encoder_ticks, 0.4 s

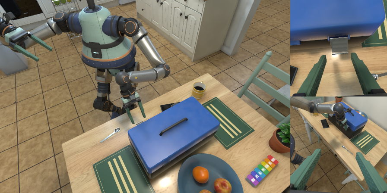R joints 76 41 -33 104 -67 88 -26, 405 -84 433, 4 81 -59, 100 2 9, 80. L joints 31 45 -25 113 28 -110 -108, 468 367 134, 32 35 -88, 72 -69 -1, 56. Torso joints 320. Camera 867 555 841, -60 -21 -77, -27 96 -6
2909,2514,1668,3231,1288,3054,1754,80,2404,2560,1760,3330,2368,798,820,56,320

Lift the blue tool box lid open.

2910,2514,1668,3231,1288,3054,1754,80,2286,2649,1709,3462,2182,875,912,56,320
